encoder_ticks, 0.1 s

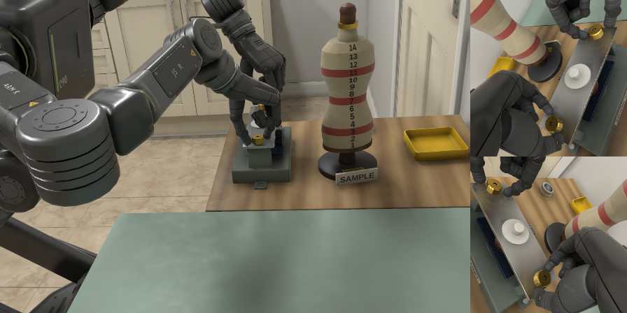R joints 92 46 -82 122 61 -68 47, 471 -87 97, 0 0 -100, 84 54 0, 14, tips 15 27 124, 15 67 125, 6 44 74, -10 41 66, -21 39 59. L joints 121 39 -116 120 69 -46 53, 473 68 98, 0 1 -100, -79 62 1, 15, tips 15 -26 124, 15 -68 126, 7 -44 74, -10 -40 66, -21 -39 59. Torso joints 185. Base. Camera 560 -923 518, -14 87 -48, 99 10 -10
3094,2569,1113,3439,2737,1270,2587,14,15,27,124,15,67,125,6,44,74,-10,41,66,-21,39,59,3422,2496,732,3408,2831,1529,2653,15,15,-26,124,15,-68,126,7,-44,74,-10,-40,66,-21,-39,59,185,0,0,2048

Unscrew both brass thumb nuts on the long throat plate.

3100,2511,1114,3465,2646,1105,2851,14,15,26,124,15,67,125,6,43,74,-10,41,66,-22,39,59,3421,2520,726,3350,3060,1626,2245,14,14,-26,124,15,-67,126,7,-44,74,-10,-40,66,-21,-39,60,182,0,0,2048
